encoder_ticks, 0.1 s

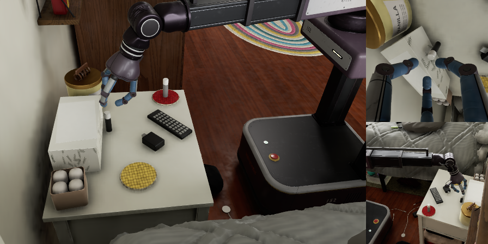R joints -16 155 155 -7 -66 -102, 875 208 115, 42 0 -91, -45 87 -21, 36, tips 0 -26 147, 22 13 146, -23 13 147. Torso joints 470. Camera 827 978 648, -16 -76 -63, -98 17 5
1865,155,155,1964,1298,882,36,0,-26,147,22,13,146,-23,13,147,470

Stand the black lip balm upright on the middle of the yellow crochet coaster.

1865,155,155,1965,1298,882,37,0,-26,147,22,13,146,-23,13,146,466
